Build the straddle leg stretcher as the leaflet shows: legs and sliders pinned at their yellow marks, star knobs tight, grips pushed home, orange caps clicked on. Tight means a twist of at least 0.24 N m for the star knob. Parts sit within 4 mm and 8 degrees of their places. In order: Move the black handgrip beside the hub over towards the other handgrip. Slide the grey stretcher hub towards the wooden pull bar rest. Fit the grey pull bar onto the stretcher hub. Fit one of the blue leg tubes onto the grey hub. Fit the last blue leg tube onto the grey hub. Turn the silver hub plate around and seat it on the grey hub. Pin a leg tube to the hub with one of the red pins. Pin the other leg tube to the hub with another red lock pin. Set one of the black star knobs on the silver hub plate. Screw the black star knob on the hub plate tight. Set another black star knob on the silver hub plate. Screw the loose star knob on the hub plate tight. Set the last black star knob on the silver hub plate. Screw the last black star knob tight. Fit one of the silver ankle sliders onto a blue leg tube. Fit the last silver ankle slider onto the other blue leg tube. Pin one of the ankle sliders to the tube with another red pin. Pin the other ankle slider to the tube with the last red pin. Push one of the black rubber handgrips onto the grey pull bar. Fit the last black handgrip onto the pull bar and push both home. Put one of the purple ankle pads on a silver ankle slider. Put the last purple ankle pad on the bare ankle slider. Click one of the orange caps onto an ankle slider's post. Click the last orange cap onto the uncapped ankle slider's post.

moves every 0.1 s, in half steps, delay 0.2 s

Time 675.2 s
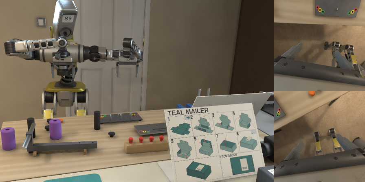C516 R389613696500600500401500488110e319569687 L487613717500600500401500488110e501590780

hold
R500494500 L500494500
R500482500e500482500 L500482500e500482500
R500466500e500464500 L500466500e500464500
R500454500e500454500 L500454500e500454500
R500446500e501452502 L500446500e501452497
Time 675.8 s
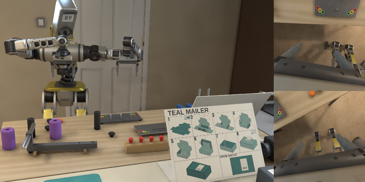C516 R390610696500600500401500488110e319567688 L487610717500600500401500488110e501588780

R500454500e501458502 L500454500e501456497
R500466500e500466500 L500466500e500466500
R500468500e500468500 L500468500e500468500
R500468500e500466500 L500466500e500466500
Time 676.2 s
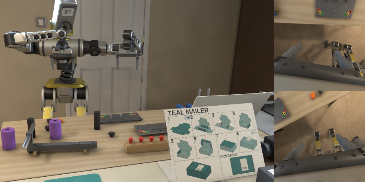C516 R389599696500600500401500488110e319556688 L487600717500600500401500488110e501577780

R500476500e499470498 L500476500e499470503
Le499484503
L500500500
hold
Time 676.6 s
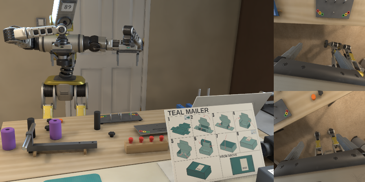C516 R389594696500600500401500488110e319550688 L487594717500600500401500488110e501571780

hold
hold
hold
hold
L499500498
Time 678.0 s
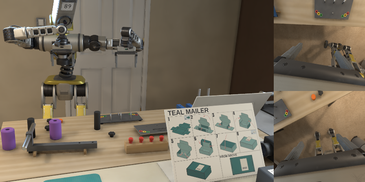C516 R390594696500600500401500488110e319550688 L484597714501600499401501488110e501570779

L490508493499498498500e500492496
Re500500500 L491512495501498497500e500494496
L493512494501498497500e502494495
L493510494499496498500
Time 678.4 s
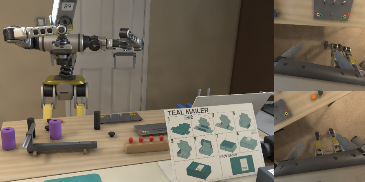C516 R389594696500600500401500488110e319550688 L482599713503600500401503486110e501568778

L494512496499496498500
L495514498499496498500
L496514500501494497500e499498503
Re499502498 L496514502502494499500e500486504
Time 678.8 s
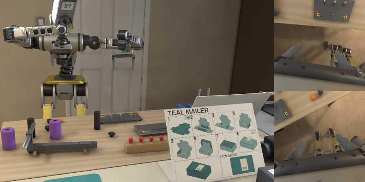C516 R390594696500600500401500488110e318549687 L481601712504600500401504484110e501567777

Re499502498 L499512503500494500500e500484509
L500512504499492498500e499490512
L500518504499490498500e501490511
L501518506500492500500e501494511
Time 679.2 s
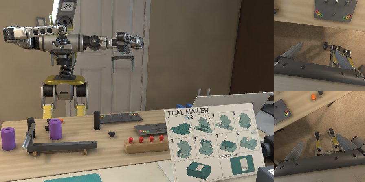C516 R389594696500600500401500488110e318550688 L480605712506600500402506479110e501565778

L499518507501494502500e501498511
L499516507499492503500e501498511
L498516505499492503500e501500511
Re499500498 L498516505499492503500e500504509
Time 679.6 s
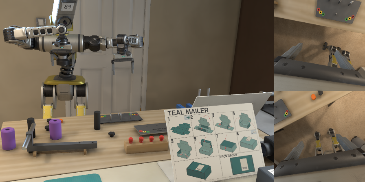C516 R389594696500600500401500488110e319550688 L480608713505600501404505474110e501564780

L499516507501494502500e502504510
L496514506499494503500e502502510
L496516506499494503500e502504508
L498512505499494503500e499504507
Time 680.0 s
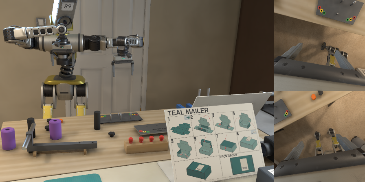C516 R390594696500600500401500488110e319550687 L480612715503600500405503468110e501565783

L498510505501496502500e501502506
L495510504501496502500e502502504
L496508502499496503500e502504505
L496508502e500504504
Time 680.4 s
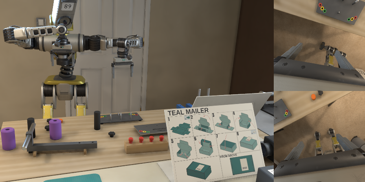C516 R389594696500600500401500488110e319550687 L479614716502600500406502465110e501566784

Le501502502
L499502503501498502500
hold
L500502500500500500500
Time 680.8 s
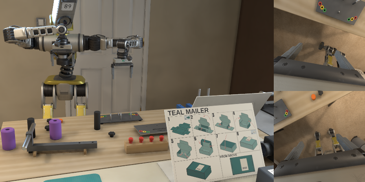C516 R389594696500600500401500488110e319550687 L479616716500600500407500463110e501566785

hold
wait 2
R501500502
R502502505504502498500
R508504512506502495500
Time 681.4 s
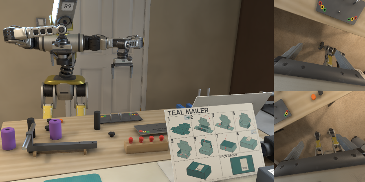C516 R389594696500600500401500488110e319550687 L479616716500600500407500463110e501566785

R511506519510504493500e496500500
R515508528516506491500e496500500
R519508537521510488500e493504499
R523508546526512486500e493506499
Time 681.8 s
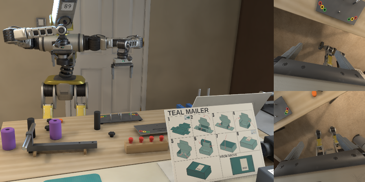C516 R391595699504600506401504491110e318550687 L479616716500600500407500463110e501566785

R529504553533514485500e493506499
R533498558538518483500e493506499
R538492560542524481500e490510498
R542482562546528481500e488514497
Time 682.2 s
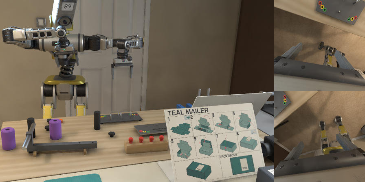C516 R396596708514596523401514500110e317551687 L479616716500600500407500463110e501566785

R545472561553530480500e490514498
R551458554557536481500e488512499
R558444544560540482500e486514498
R561432532564544482500e486514498
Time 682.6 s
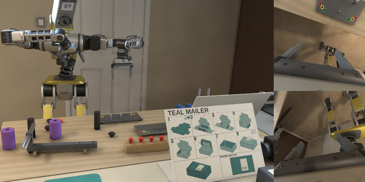C516 R406592723536577552408523531110e314554687 L479616716500600500407500463110e501566785

R562422511569548482500e484514499
R564412486572552485500e484514499
R564408462573556486500e488516499
R559410436573560486500e488518499
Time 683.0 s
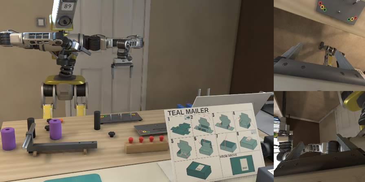C516 R419576728565541564427508568110e312556686 L479616716500600500407500463110e501566785

R551418411576562487500e487514500
R541432387577564491500
R526452369577566496500
R512474358579566499500
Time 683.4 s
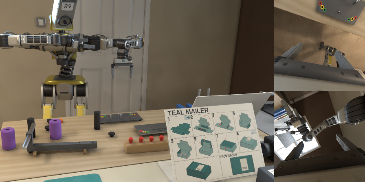C516 R430560715588508546458473587110e310558686 L479616716500600500407500463110e501566785

R497500354579566504500e489512501
R482528359577566509500e489514501
R467554370575564514500e489514501
R452574386574562517500e489516501
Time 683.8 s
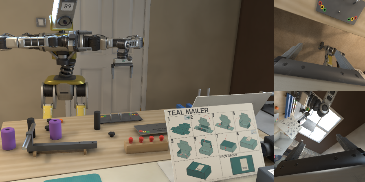C516 R434554686600495498497426567110e307561686 L479616716500600500407500463110e501566785

R441592404573560520500e487512501
R430604429570556523500e492512502
R423608452567552527500e492510502
R418608474564548530500e492510502
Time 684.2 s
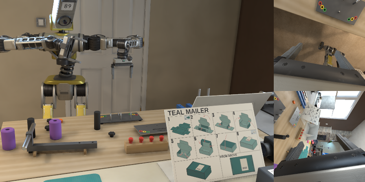C516 R425569661588521457528405511110e304564686 L479616716500600500407500463110e501566785

R414606495561544532500e492508502 Le500498500
R414596515557538533500e492508502 Le500502500
R417584529555534534500e494508501
R419572539551530534500e496506500
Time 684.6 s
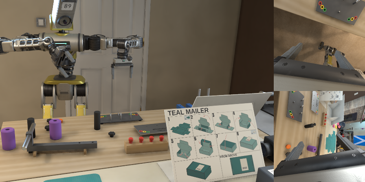C516 R405595655558565451542425449110e301567687 L479616716500600500407500463110e501566785

R422560546545524532500e492508502
R428546548541520532500e494504501
R434534548536516530500e498506501
R442524546530512528500
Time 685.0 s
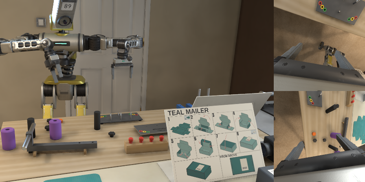C516 R389609662533589468543456421110e300569687 L479616716500600500407500463110e501566785

R449518543526510523500
R455512536523508520500
R463506530519506518500
R473502523515504513500
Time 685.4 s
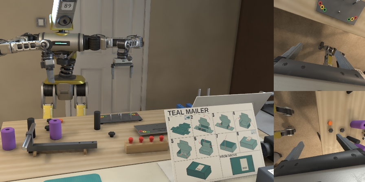C516 R375615673509599490539487409110e299570687 L479616716500600500407500463110e501566785

R483502516510502508500
R491502509
hold
R498500501501500502500
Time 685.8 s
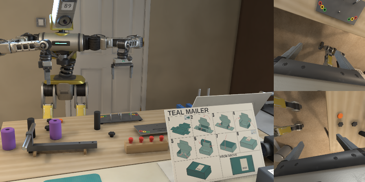C516 R370616678501600500538499407110e298570688 L479616716500600500407500463110e501566785

hold
hold
B500500501
B502500508
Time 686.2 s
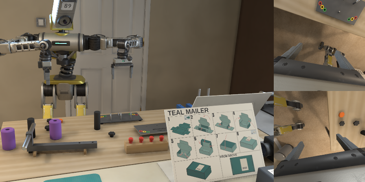C516 R369616678500600500538500407110e298569688 L479616716500600500407500463110e501566785

B505500522
R502500499 L503500501 B508500538
R504500498 B510501551
L501500502 B512501561
